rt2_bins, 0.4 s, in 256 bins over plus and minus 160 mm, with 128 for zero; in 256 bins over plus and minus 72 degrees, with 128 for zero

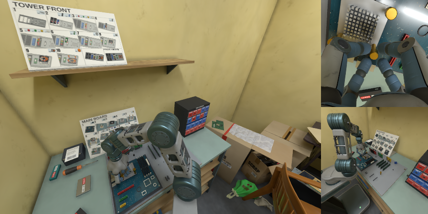R 442 136 89, 0 0 -100, -90 43 0, 24, tips 0 -22 157, 21 0 157, 0 21 157, -21 0 158. Base. Camera 18 118 739, 76 -44 -48, -50 -87 0

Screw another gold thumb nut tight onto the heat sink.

0 128 128 125 129 128 206 217 128 128 128 128 128 128 128 128 128 128 128 128 128 128 128
